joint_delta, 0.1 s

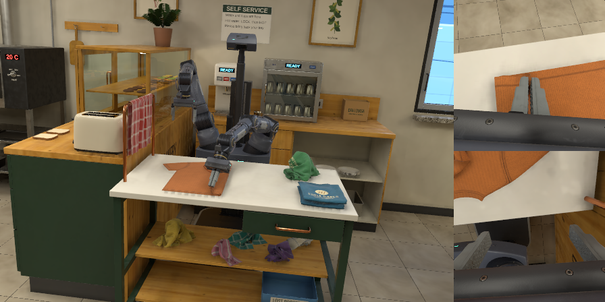R joints -2 -4 5 104 -20 83 10, 342 -263 1013, 0 0 -100, 0 -100 0, 110. L joints -20 84 -27 18 7 44 1, 819 -5 823, 63 -15 -76, -23 -97 1, 3. Torso joints 406. Base. Camera 2495 270 1452, -96 -12 -27, -14 99 6

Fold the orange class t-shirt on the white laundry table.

L498516498493498483504501 B500500500
